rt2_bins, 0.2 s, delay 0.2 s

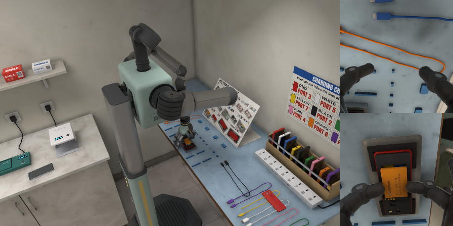R 262 33 889, -1 0 -100, -100 1 1, 27, tips 0 -25 129, 23 79 145, 0 20 131, -23 78 145. L 379 299 924, 0 0 -100, 100 -1 0, 64, tips 0 42 140, 23 -103 129, 0 -39 141, -23 -103 129. Base. Camera -286 -1140 2066, 29 75 -59, 90 -43 -10

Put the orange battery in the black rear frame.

0 128 128 126 128 128 128 230 128 128 128 128 128 128 128 128 128 128 128 128 128 128 128 128 128 128 126 128 128 128 128 128 128 128 128 128 128 128 128 128 128 128
